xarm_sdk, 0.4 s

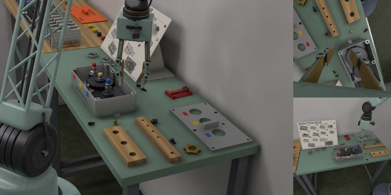R 394 -462 141, 2 1 -100, 51 86 2, 65. Base. Camera -1006 161 869, 80 -39 -46, -41 -91 5
arm.set_servo_cartesian([393.9, -462.4, 141.0, 179.0, 0.5, 149.6])
arm.set_gripper_position(316)
base.move(0.0, 0.0, 0.0)

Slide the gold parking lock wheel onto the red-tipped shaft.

arm.set_servo_cartesian([301.9, -491.2, 118.9, 179.9, 0.0, 149.1])
base.move(0.0, -0.1, 0.0)
